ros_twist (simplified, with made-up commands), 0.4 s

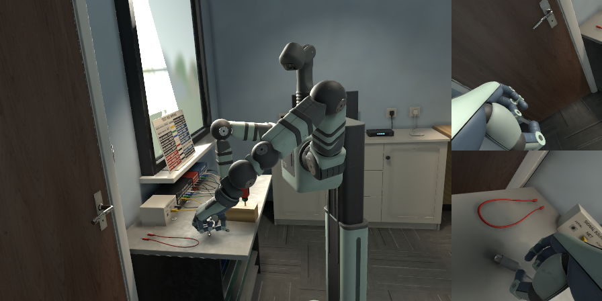R 457 -185 14, 9 14 -99, 95 -30 5, 9, tips 14 24 90, 15 55 91, 5 37 62, -8 34 56. L 478 383 306, -3 -17 -99, -99 16 0, 13, tips 14 -21 91, 14 -58 92, 6 -37 62, -8 -34 56. Base. Camera 520 1197 739, -12 -96 -25, -99 15 -8

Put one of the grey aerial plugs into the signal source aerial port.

right_twist: {linear: {x: 0.006, y: -0.008, z: -0.019}, angular: {x: -0.33, y: 0.13, z: 0.65}}
right_gripper: {position: 0.009}
right_thumb: {thumb_x: 0.000, thumb_y: -0.003, thumb_z: 0.000}
right_index: {index_x: 0.000, index_y: 0.000, index_z: 0.001}
right_middle: {middle_x: 0.000, middle_y: 0.000, middle_z: 0.001}
right_ring: {ring_x: 0.000, ring_y: 0.000, ring_z: 0.001}
left_twist: {linear: {x: 0.000, y: 0.000, z: 0.000}, angular: {x: 0.00, y: 0.00, z: 0.00}}
left_gripper: {position: 0.014}
left_thumb: {thumb_x: 0.000, thumb_y: 0.000, thumb_z: 0.000}
left_index: {index_x: 0.000, index_y: 0.000, index_z: 0.000}
left_middle: {middle_x: 0.000, middle_y: 0.000, middle_z: 0.000}
left_ring: {ring_x: 0.000, ring_y: 0.000, ring_z: 0.000}
cmd_vel: {linear: {x: 0.000, y: 0.000}, angular: {z: 0.000}}
